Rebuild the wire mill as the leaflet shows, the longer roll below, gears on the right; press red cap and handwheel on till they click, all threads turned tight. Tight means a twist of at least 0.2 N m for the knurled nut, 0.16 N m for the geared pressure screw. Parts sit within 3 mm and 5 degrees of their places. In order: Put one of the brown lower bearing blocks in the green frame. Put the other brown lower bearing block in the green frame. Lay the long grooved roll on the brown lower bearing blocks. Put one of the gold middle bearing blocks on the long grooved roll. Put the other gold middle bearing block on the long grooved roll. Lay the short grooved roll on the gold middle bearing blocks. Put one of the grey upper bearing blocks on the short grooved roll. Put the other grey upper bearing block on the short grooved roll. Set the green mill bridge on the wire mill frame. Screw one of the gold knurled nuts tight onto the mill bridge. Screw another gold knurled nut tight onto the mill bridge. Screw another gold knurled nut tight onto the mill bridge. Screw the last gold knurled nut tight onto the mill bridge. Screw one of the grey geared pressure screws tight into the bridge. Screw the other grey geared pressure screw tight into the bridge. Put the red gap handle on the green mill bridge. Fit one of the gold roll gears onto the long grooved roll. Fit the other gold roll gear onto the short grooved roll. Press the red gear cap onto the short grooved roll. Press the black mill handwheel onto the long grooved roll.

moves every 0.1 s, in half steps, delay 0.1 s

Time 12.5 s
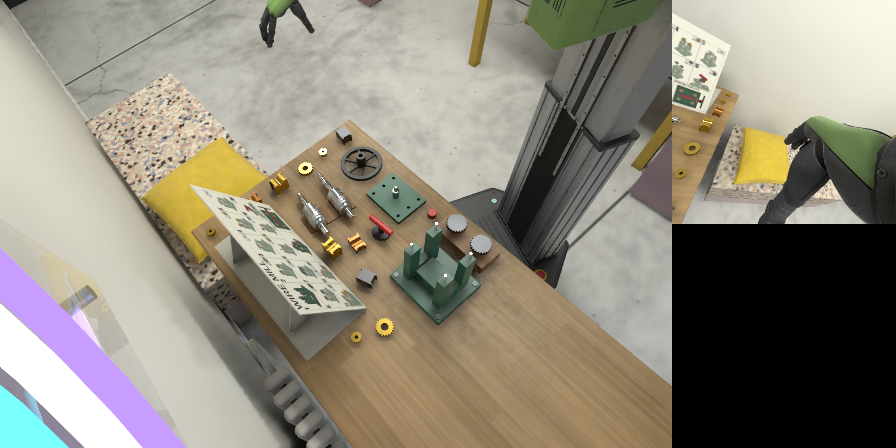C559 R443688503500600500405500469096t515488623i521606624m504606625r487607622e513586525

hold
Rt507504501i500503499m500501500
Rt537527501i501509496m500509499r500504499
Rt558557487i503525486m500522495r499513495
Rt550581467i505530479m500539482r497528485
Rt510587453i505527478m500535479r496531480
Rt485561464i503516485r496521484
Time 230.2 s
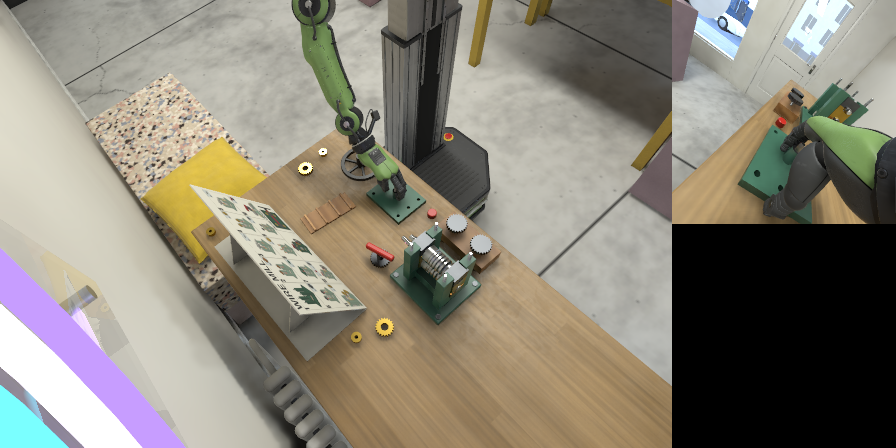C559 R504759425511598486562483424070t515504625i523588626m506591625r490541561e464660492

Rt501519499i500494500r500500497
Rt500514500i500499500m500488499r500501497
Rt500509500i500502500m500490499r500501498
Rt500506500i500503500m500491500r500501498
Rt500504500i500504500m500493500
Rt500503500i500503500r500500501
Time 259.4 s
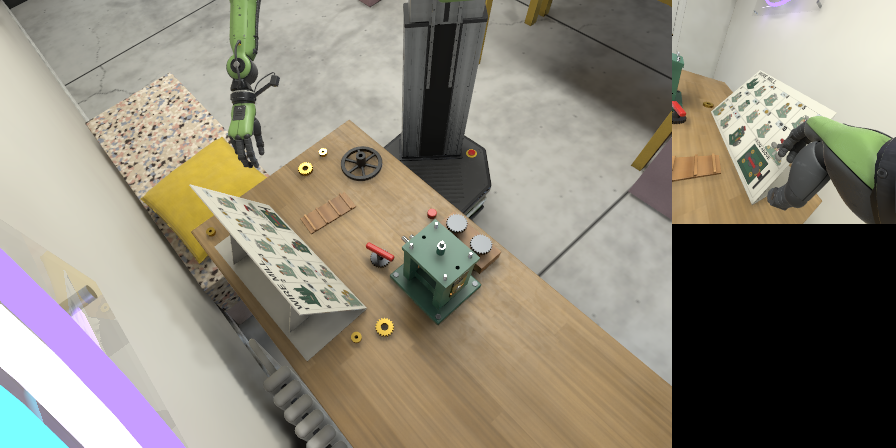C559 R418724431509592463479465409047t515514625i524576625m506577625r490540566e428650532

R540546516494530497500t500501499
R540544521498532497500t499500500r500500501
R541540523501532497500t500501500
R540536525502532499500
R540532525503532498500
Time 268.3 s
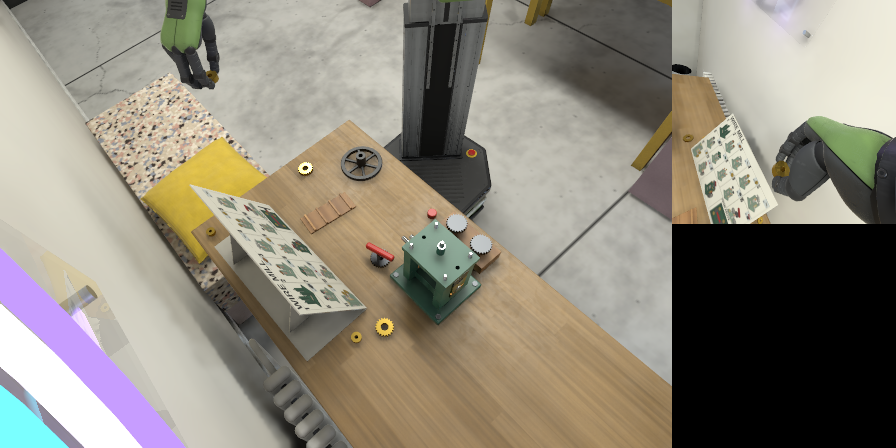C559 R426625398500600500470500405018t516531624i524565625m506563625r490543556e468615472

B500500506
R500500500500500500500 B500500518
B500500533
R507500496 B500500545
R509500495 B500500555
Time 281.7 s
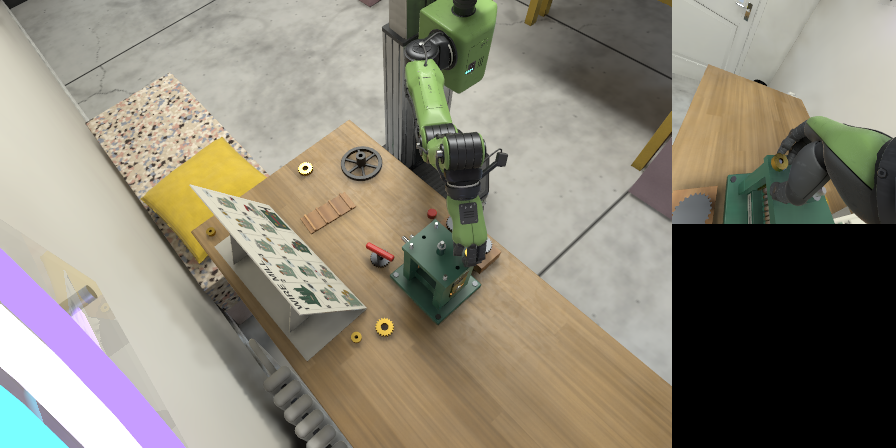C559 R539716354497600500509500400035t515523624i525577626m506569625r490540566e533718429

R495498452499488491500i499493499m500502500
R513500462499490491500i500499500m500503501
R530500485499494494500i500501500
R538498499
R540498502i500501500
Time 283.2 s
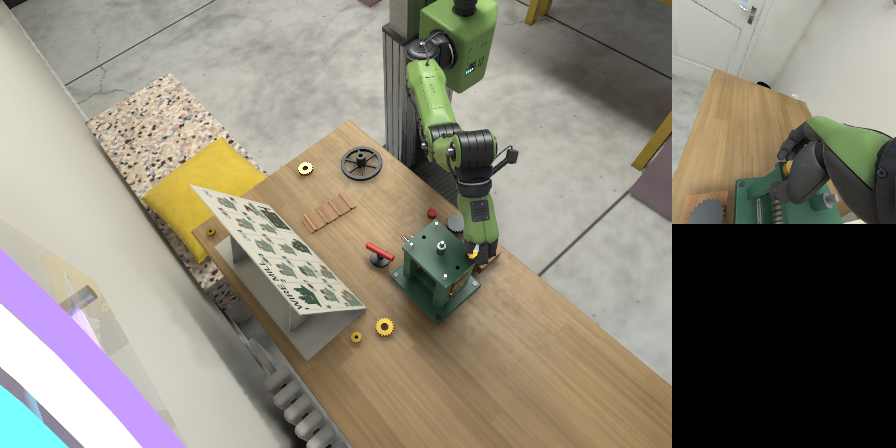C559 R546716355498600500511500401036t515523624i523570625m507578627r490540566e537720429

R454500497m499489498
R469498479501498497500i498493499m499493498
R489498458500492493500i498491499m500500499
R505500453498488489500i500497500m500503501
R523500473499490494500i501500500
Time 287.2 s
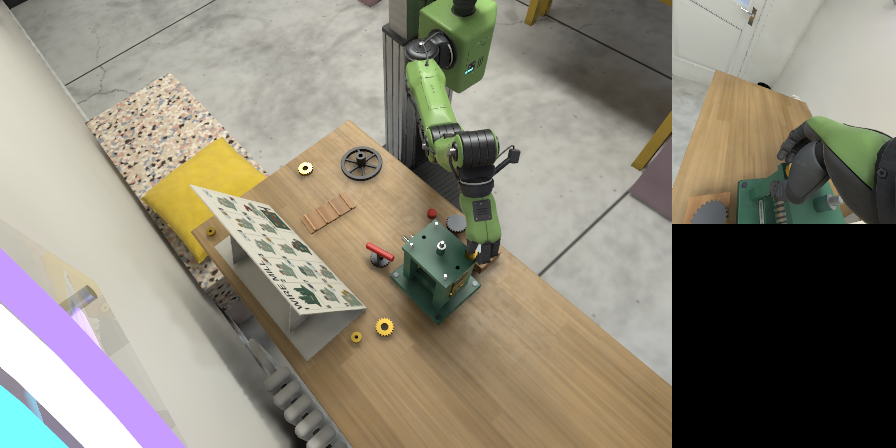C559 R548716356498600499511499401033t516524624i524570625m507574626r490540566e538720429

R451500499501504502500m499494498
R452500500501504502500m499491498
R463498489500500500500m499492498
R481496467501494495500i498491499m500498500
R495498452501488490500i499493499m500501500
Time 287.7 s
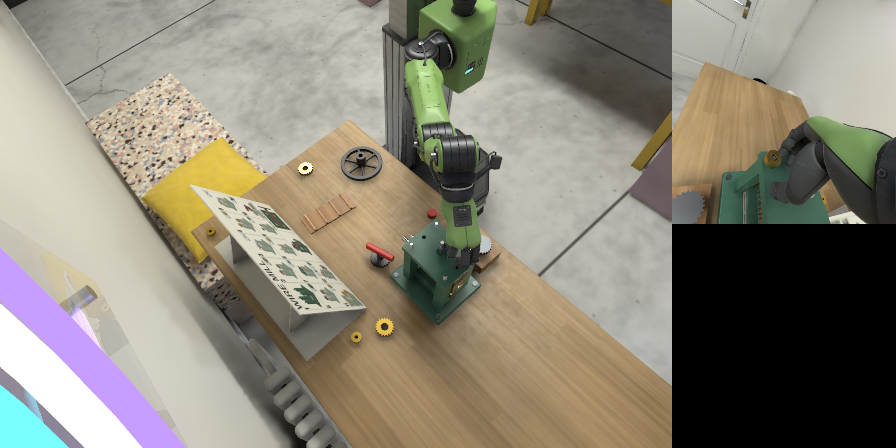C559 R537716352498600500510500400032t515523624i524572625m506568624r490540566e533718429

R513500462499490491500i500499500m500502501
R528500484498494497500
R537498497
R540498502i500501500
R544500504500500500500t506502501
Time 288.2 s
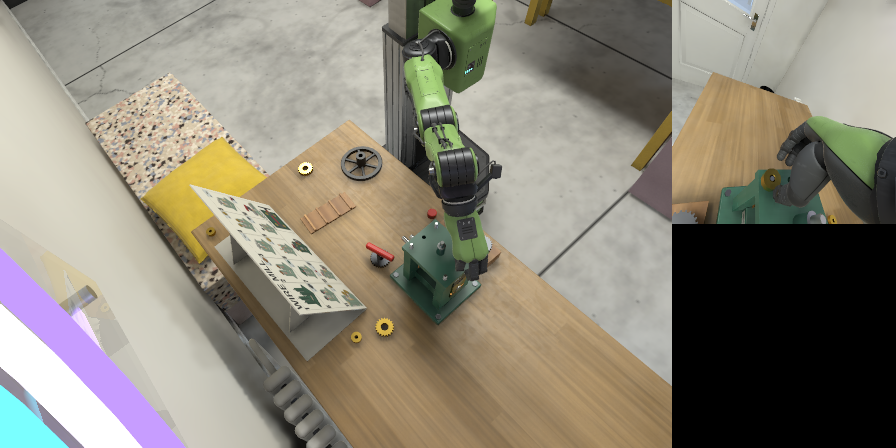C559 R542716347503600500516500401035t508520624i524569625m506570625r490540566e533707431

R549500504t510506500
R539500515501502502500t511511500
R516502535501508506500t506510499
R493502552500510507500t500502500
R476500539499510505500t498499500
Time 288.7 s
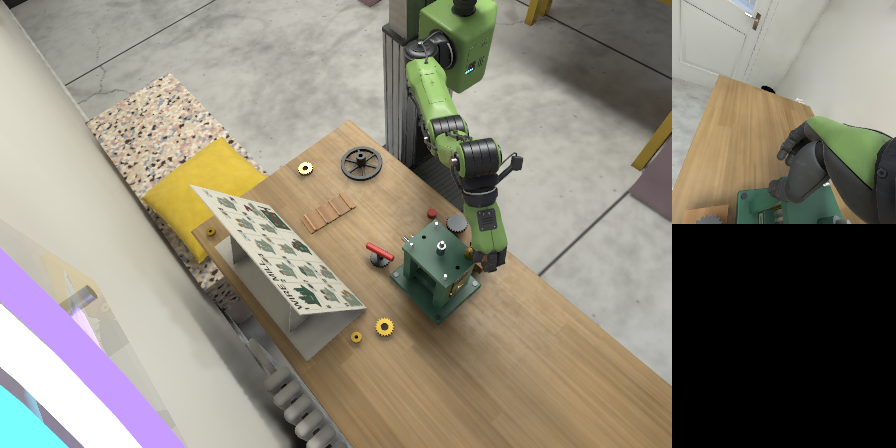C559 R550716352500600500514500401030t518525624i524570625m506570625r490540566e539714430

R466500513500506504500t497498500
R460502498
R452502498503504501500
R451502499503504501500m499492498
R454500497501504502500m499491498
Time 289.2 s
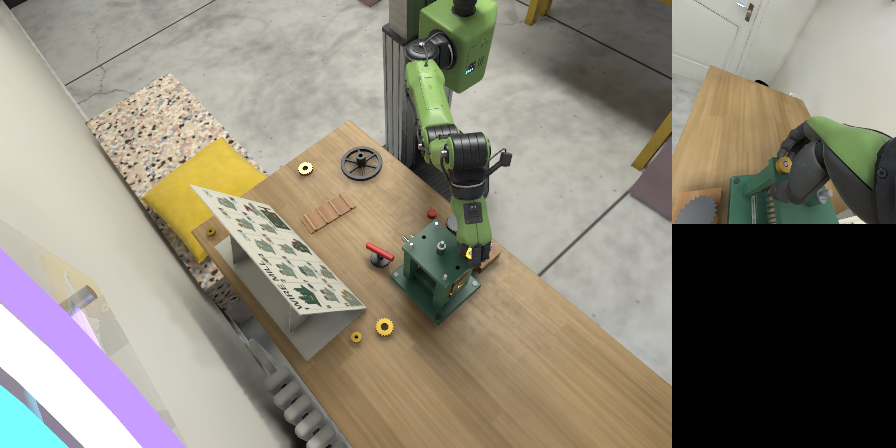C559 R542716354497600500509500400037t515523624i525575626m506575627r490540566e536720429

R472496479501498497500i498492499
R490496459500490493500i499491499m500501500
R507500452499486491500i500498500
R522502471499492494500
R533500493498496497500i500502500
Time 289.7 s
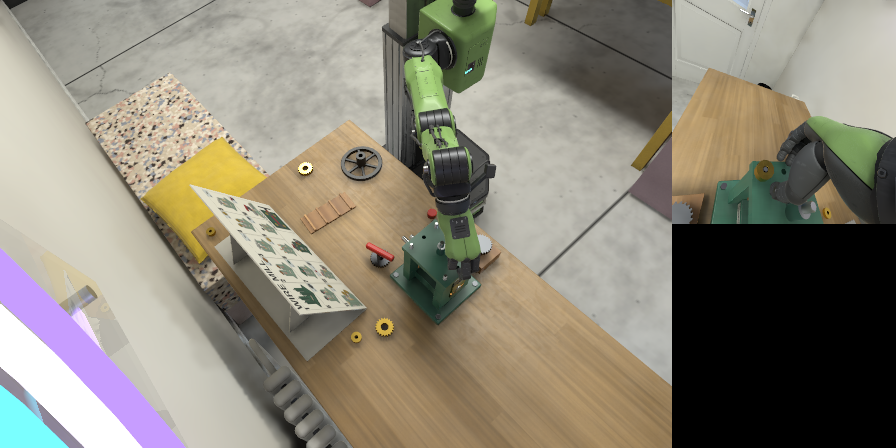C559 R538717347502600501515500401031t515523624i524569625m506570625r490540566e532709431

R540498502i500501500
R544498504
R547500505t508504500
R545500506500500500500t511509500
R527500523500504504500t509513499
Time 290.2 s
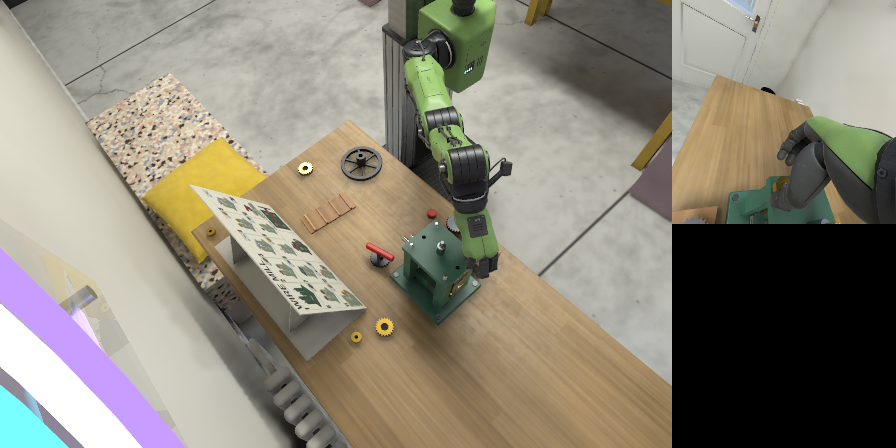C559 R548716348503600500516499401039t513517625i524570625m506570625r490540566e536709431

R502502547501510506500t502505499
R482502549500510507500t498500500
R471500526500506504500
R464500505501504502500
R457502497501504502500t499499500
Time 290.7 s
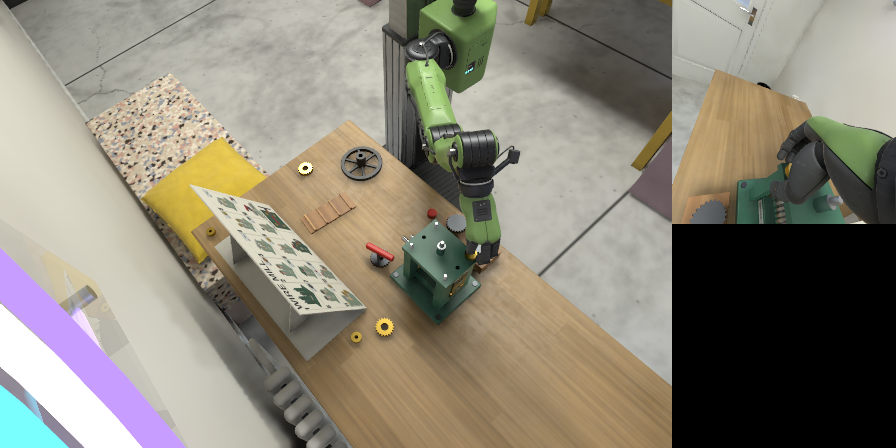C559 R547716355498600499511499401033t516524624i524570625m507575626r490540566e538721429

R452502498501504502500m499493499
R453500499501504502500m499490498
R463498489502502499500m499491498
R481496467501494495500i498491499m500498499
R496498454499488491500i499493499m500502500
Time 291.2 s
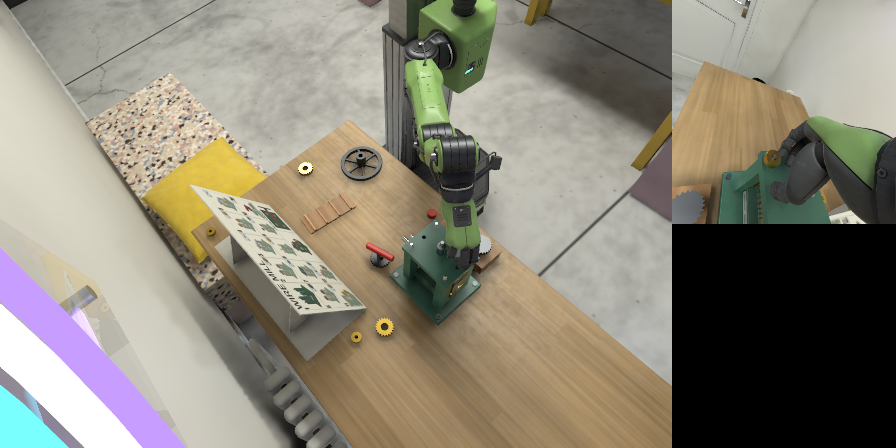C559 R537717353498600500509500400031t515524624i524572625m506567624r490540566e533719429

R513500462499488491500i500499500m500503501
R529500483
R538498499
R540500502i500501500
R544500504t506502500
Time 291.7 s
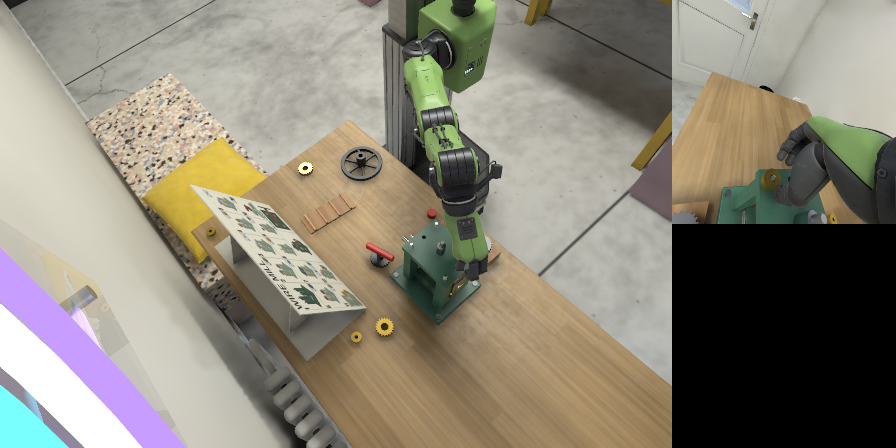C559 R542717347503600500516500401035t508520624i524569625m506570625r490540566e534708431

R549500504500498500500t510506500
R539500512501502502500t512511500
R516500535500508504500
R492502553500510507500t500502500
R476502539500508507500t497499500
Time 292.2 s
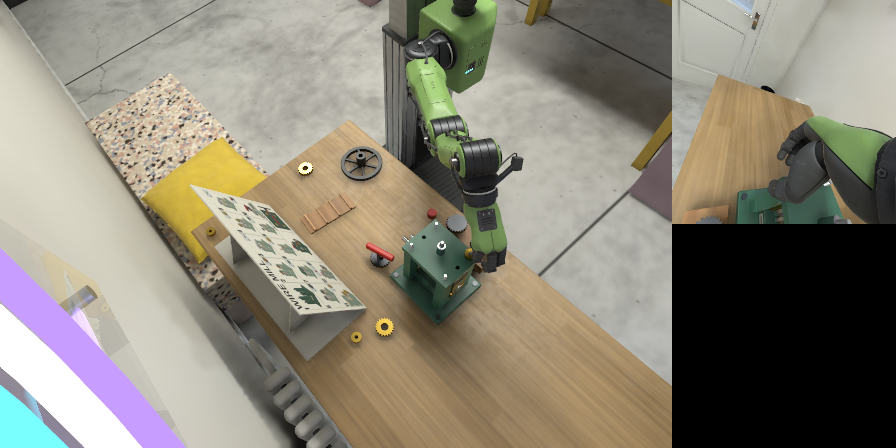C559 R550716352500600500513500401030t518525624i524570625m506570625r490540566e539715430

R469502514
R473500502501502502500
Rt499499500m499496499
R488502503502502499500m499493498
R489502502m498491498
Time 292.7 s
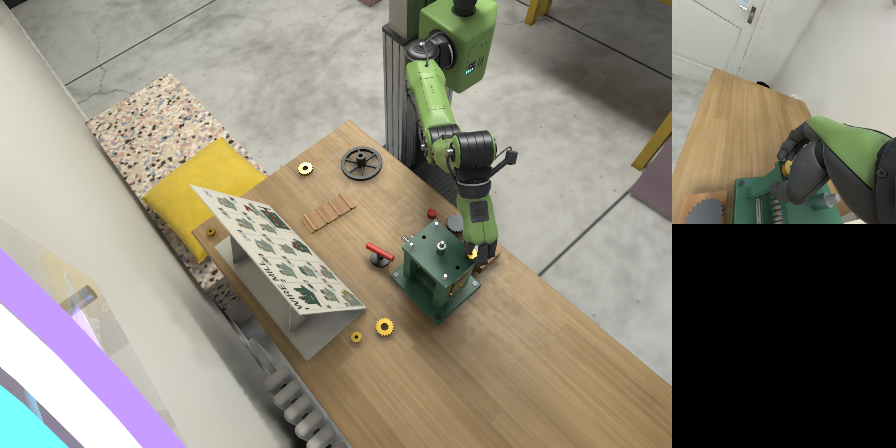C559 R546716355498600499511499401035t515524624i524570625m508577627r490540566e538721429

R492502502m498489498
Rm498488497
R489500504m498487497
R473500502501502502500m498486496
R459500501501504502500m498484496
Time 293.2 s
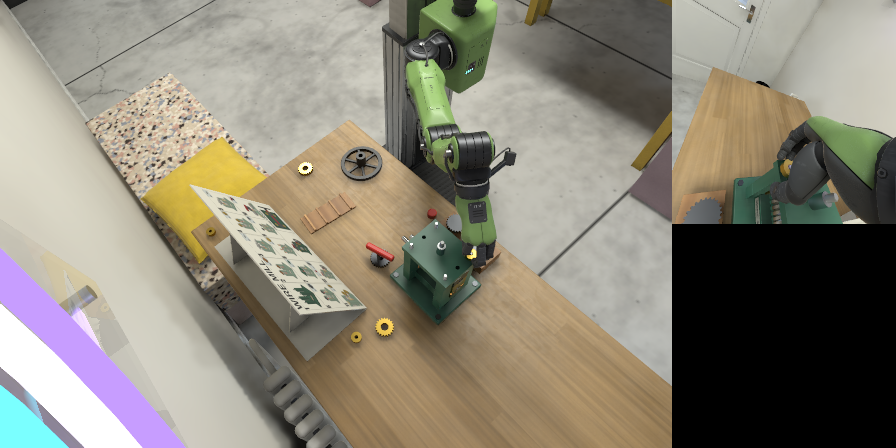C559 R545717355498600499510500401035t515523624i524570625m507577626r490540566e537720429

R452500500501506502500m498483496
R457498493502502499500m499485496
R476496470501496495500i498492499m500495499
R495498452499488491500m501507502
R516502460499488491500i500499500m501510503
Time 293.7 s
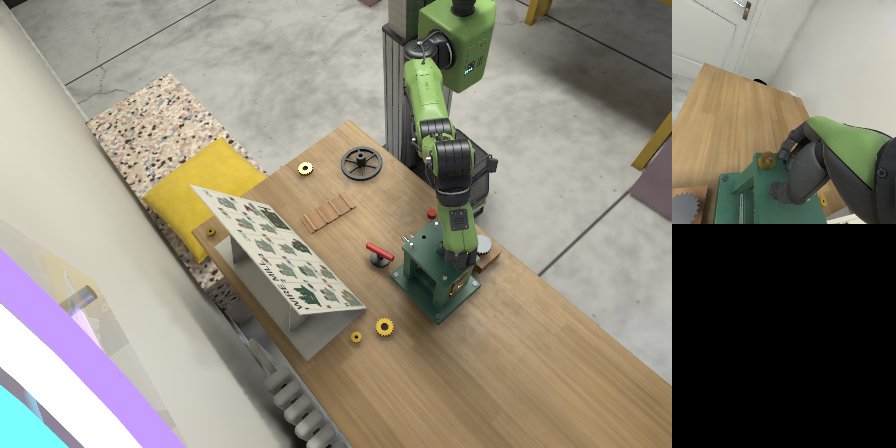C559 R537716350500600500511500401027t515523624i524570625m505561623r490540566e533716430

R529502483m501508502
R538498499i500501500
R540498502
R544500504500498500500t506503500
R549500504t511506500
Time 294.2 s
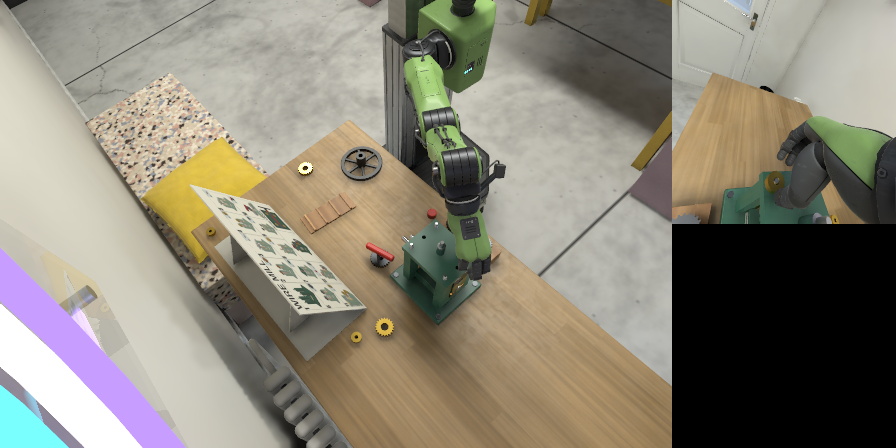C559 R543717347503600500516500401038t505517624i524570625m506570625r490540566e535708431

R541500515499502503500t515510500
R522500538500508507500t512514499
R493504552500510507500t501503500
R473502537500510504500t497499500
R464500514502506503500
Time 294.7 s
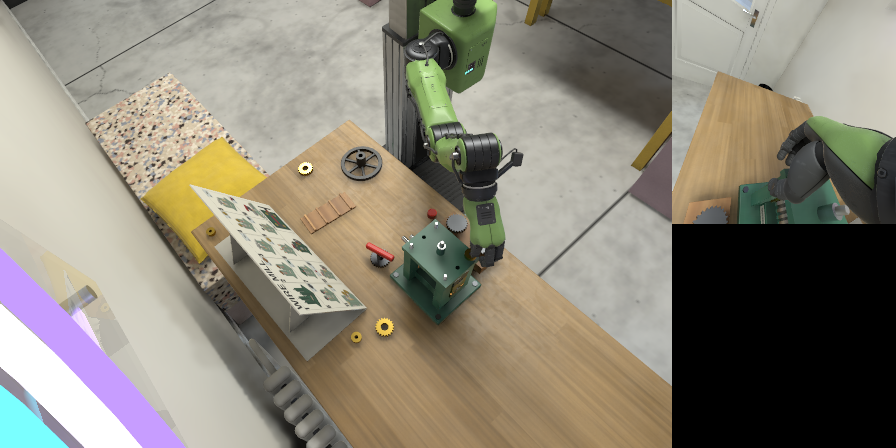C559 R549717355499600499512499401030t519525624i524570625m506570625r490540566e539719429

R461500500
R452502498501504502500t499499500
R445502497501506502500m498492498
R450500494m498490498
R468496477501498497500i497492500m499494499
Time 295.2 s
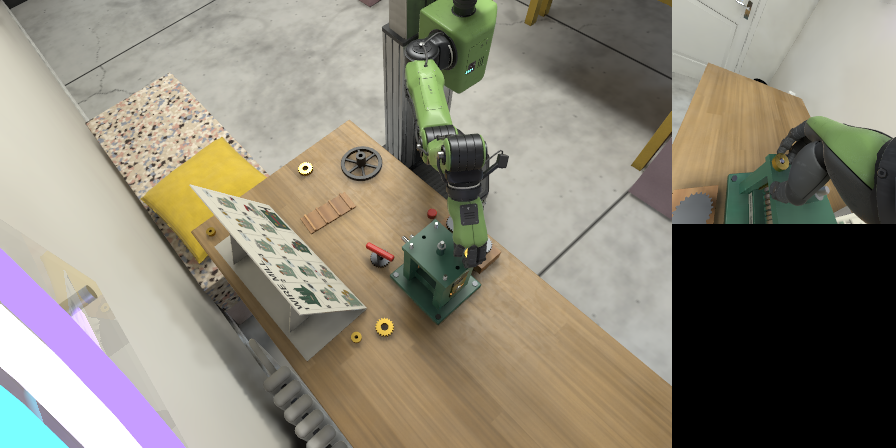C559 R540717354497600500509500400036t516523624i525577626m506571625r490540566e535720429

R493496456499490491500i498492499m500500501
R511500455499488491500i500498500
R527502475499492494500m501502500
R533498497499498498500i501501500
R528498521499504503500i500501500
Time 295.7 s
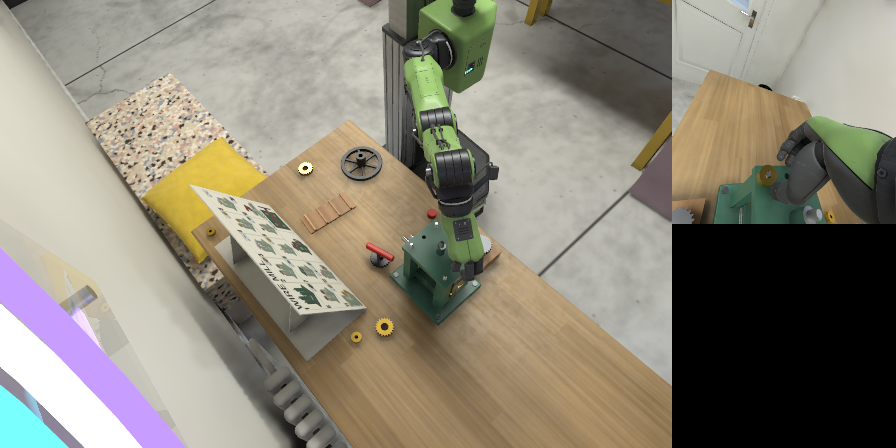C559 R541717347502600500515500401033t512522624i524569625m506570625r490540566e533708431

R524500533499502510500
R519502524497490515500t504503500
R510500513498478520500
R502500508496472521500t500501500
R500500504495474519500
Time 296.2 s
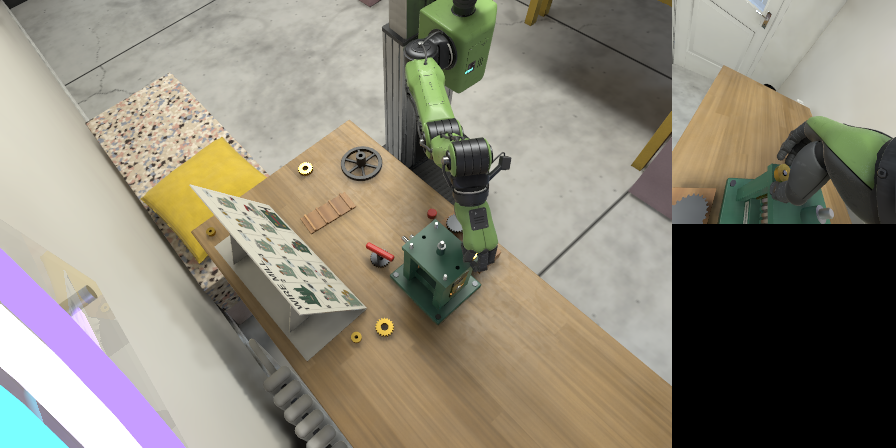C559 R544717352490600497524500403031t516524624i524570625m507570625r490540566e537716429

R501500502497486511500
R500500500
R500500500500500500500
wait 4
Rt500504500i500495500m500495500
hold
Ri500495500m500495500
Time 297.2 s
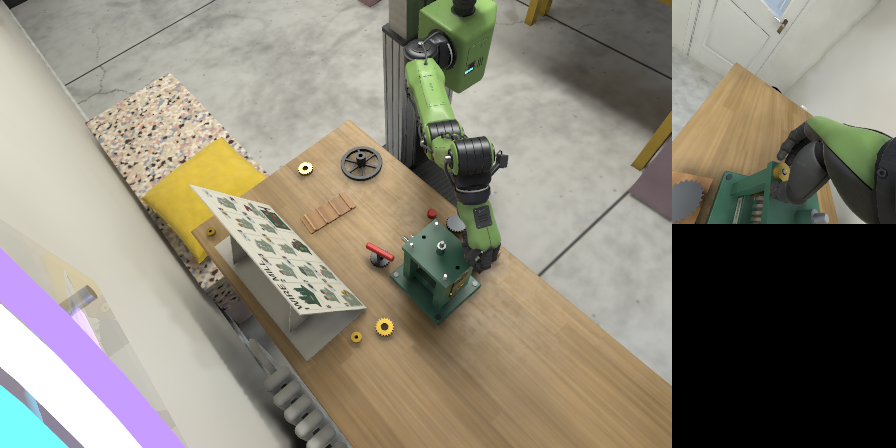C559 R544717352484599494533500406030t515525624i524569625m507569625r490540566e537717429

Rt500503500i500495500m500495500
Rt500503500i500495500m499500500
Rt500503500i500495500m500501500
Rt500501500i500495500
Rt500506499i499497499m500495499r500500499
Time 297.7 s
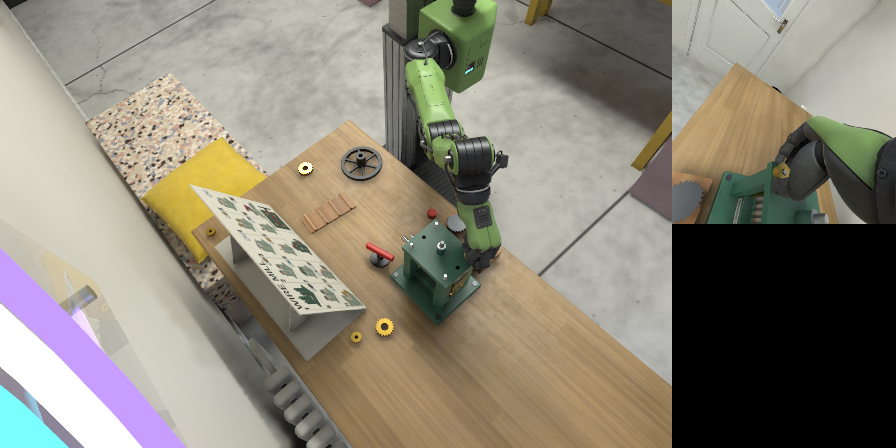C559 R544717352484599494533500406020t515529624i524562626m506566626r490540566e537717429

Rt501513496i499494497m499491497r500500497
Rt501517494i498492496m499490496
R498500501500502500500t502520493i498490496m500490496r500500497
R497500502501510495500m500490496r500500497
R496502500504518486500r500500497
R496502500504522484500i499490497m499489496r500500497
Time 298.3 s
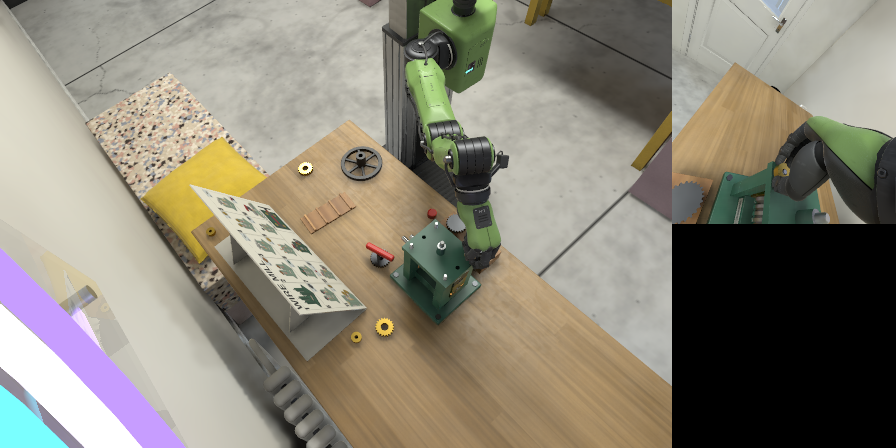C559 R544717352485599495530500405016t515532624i523560625m506564625r490540562e537718429

R496500500504522484500t503522492i498489496m499487495r500501497
R496502500504520486500t504525490i498487495m499485494
R494502501504522486500t505527489r500501498
R494502501503522485500t506527489r500501498
R494502501501522486500m500484493
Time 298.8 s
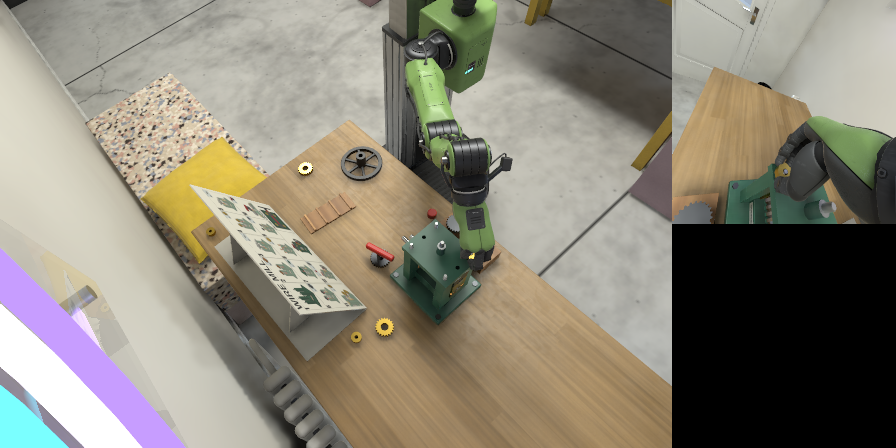C559 R544717352499600500512500401015t513532623i524559625m506565625r490541558e536717429

R494502501501522486500t508527489r500501499
R494502501501522486500
R494502501499522487500
R494502501499522487500
R494502501499524487500
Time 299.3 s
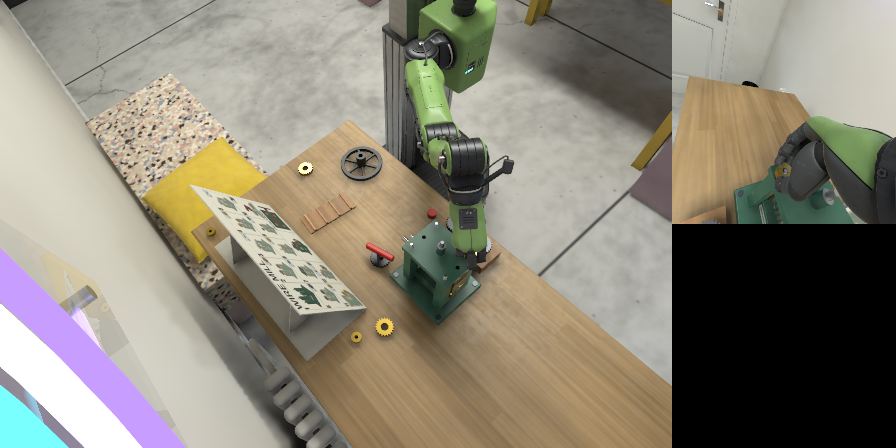C559 R544717352511599499492500400015t512532623i524558624m508565625r490542556e535719429

R495502503499524487500t510527489m497482493r500501499
R495502503497522488500
R493502504498520489500t512527489
hold
R495504503501506497500
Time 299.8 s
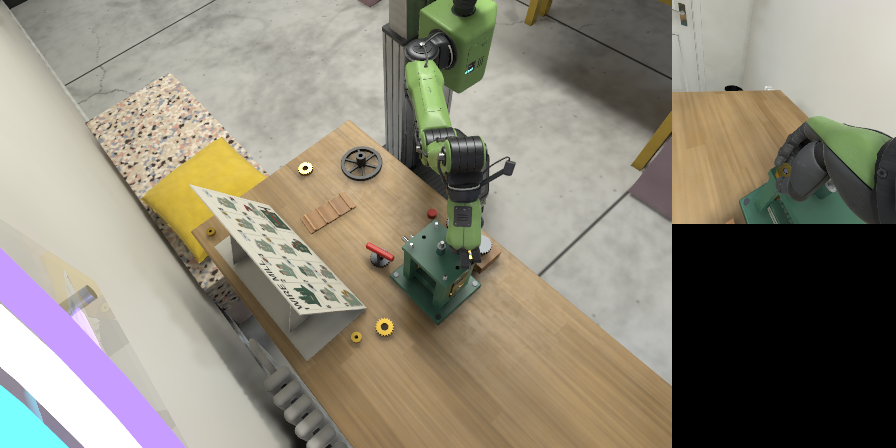C559 R544717352521598493474499403015t510532623i524558624m506566625r490543555e535723429

Rt513527489
hold
R498500501500500500500
Rt514527488i497488495
hold
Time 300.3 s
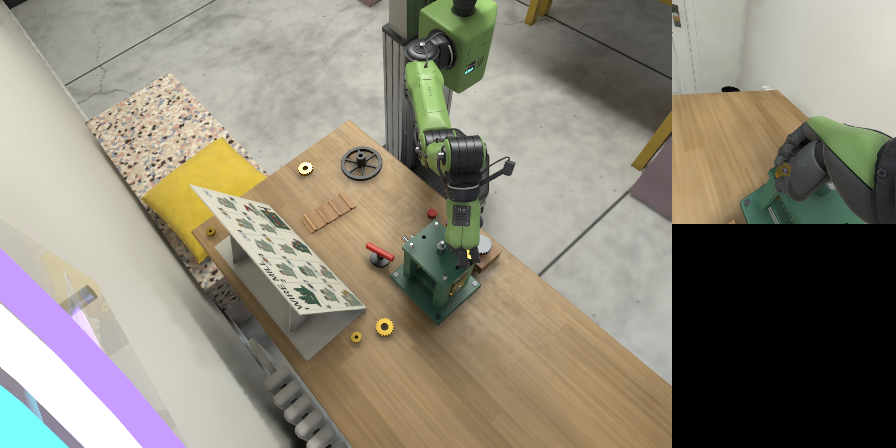C559 R544717352522597493473499404015t511532623i524558624m505566625r490543555e535724429

hold
Rt511521492i497491496m501487495
Rt503507498i499497499m500495499
Rt499499500i500501500m500501500
Rt500498500i500502500m499502500
R498500501t500497500i500503500m500503500
Rt501496500i500504500m500504500
Rt502492500i500511500m501508500r500498504
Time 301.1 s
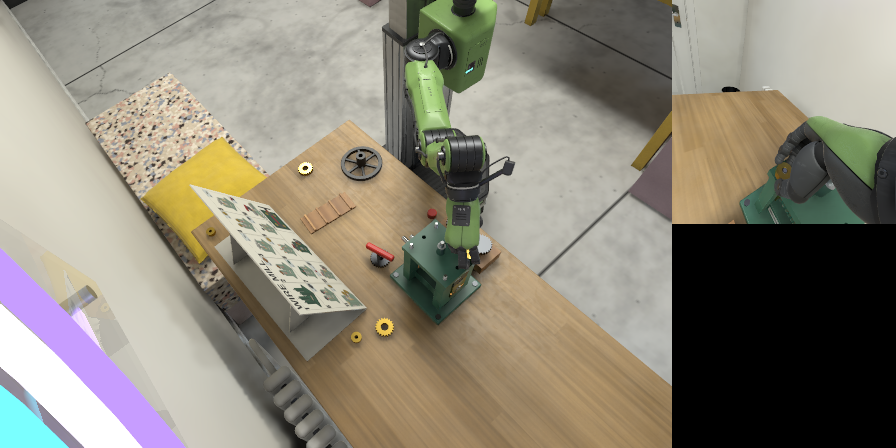C559 R544717352522597493472499404022t511529623i525562625m505568625r490543555e534724429

Rt503494501i500512500m501508500r500497506
Ri499508500m501507500r500498508
Ri499501500m501501500
R503500501501498502500t501500500r500500504
R502502499503484510500t501500500m500498500
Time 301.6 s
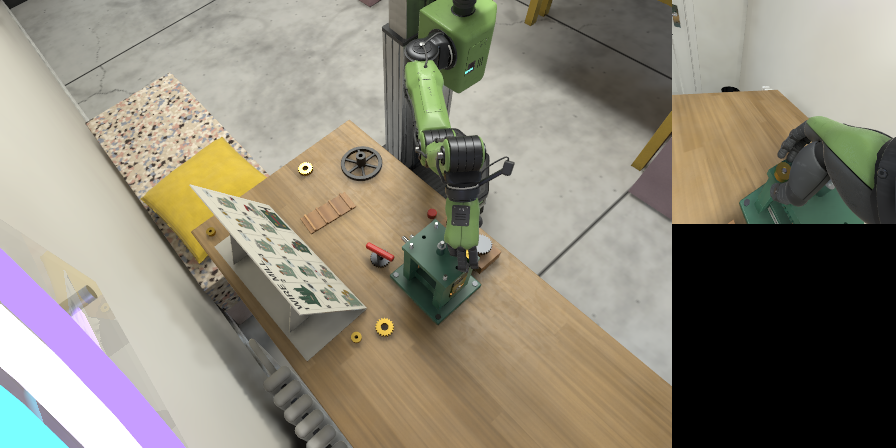C559 R544717352522597493472499404038t514522624i524573625m506577625r490541564e534724429

R502502499507468519500m500498500r500500502
R503502501505460525500
R504502500502458527500m500498500
R507500500499458526500
R507500500497458527500m500500501
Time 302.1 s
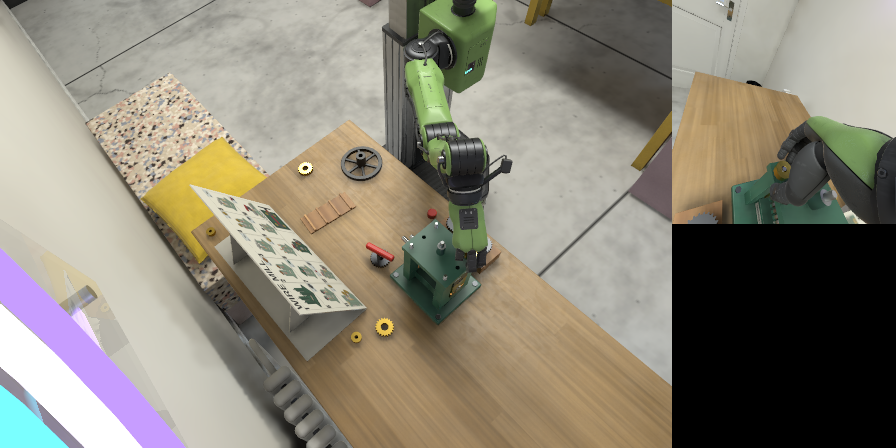C559 R544717352501600500507500400036t515522624i524572625m506573625r490541566e536718429

R505500501494458529500
R504498502494462529500m500498500
R504500502495476519500
R501500502
hold
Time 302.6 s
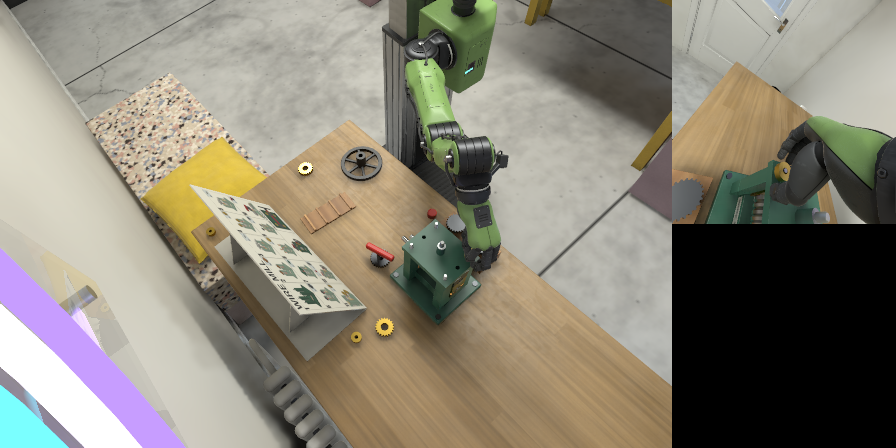C559 R544717352482598494533500406035t515522624i524572625m506572625r490541566e537719429

hold
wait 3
Rt500504500i500496500m500495500
hold
Rt500504500m500495500
Rt500504500i500496500m500495500
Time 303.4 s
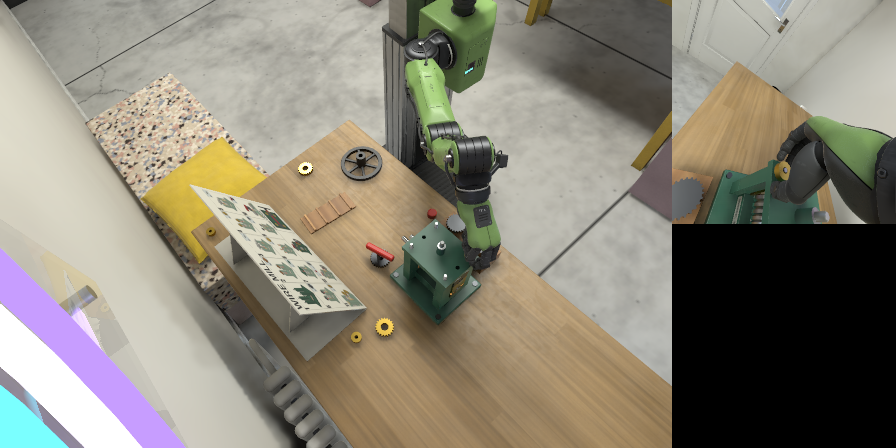C559 R544717352483598494533500406028t515525624i524568625m506568625r490541566e537719429

Rt500504500m500501500
Rt500504500i500496501m500501500
Rt500505500i500496500
Rt500505500i500501500
Rt500505500i500501500
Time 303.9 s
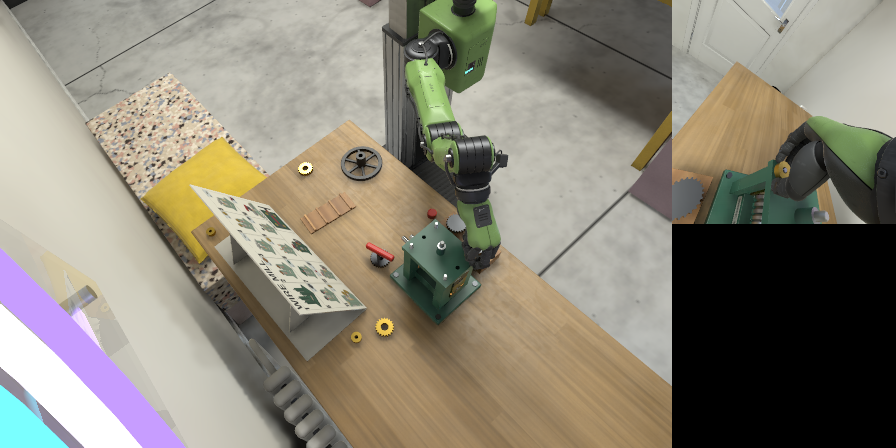C559 R544717352483598494533500406022t515530625i524565626m506568626r490541566e537719429

Rt500505500i500501500
Rt500505500
Rt501506498i499496499m500496499
Rt502517493i499490497m500490496r500500497
Rt503527488i498485495m499485494
R501500497502504496500t503530487i498484495m499485494r500500497
R499500498505514488500t501522492i498489497m500490496r500500497
R498500497504520484500t501520492i499490497
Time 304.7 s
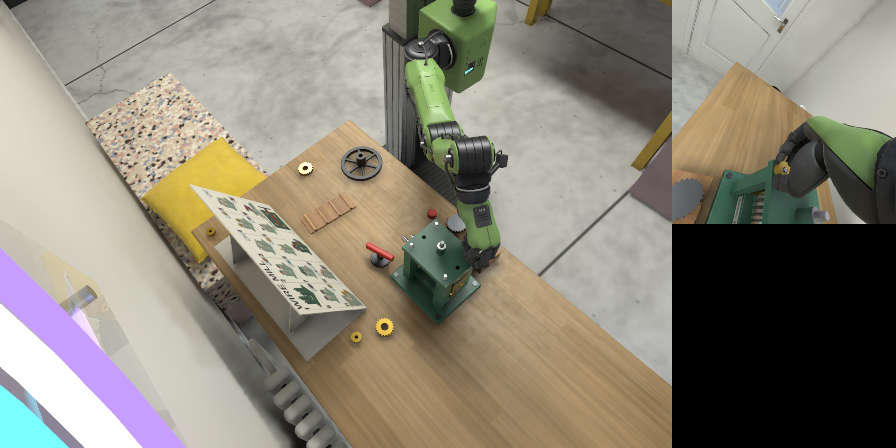C559 R544717352484598495532500405016t516534624i524564625m506566625r490541563e537718429

R496500498504522484500t502521492i499491497m500491497r500500497
R496500498503524485500t503523491m499490496r500500497
R497500499503524485500t504526490i498491497m499489496
R496500498503524485500t505529488i498489496m499487495r500501497
R496500498501524486500t507530487m499486494
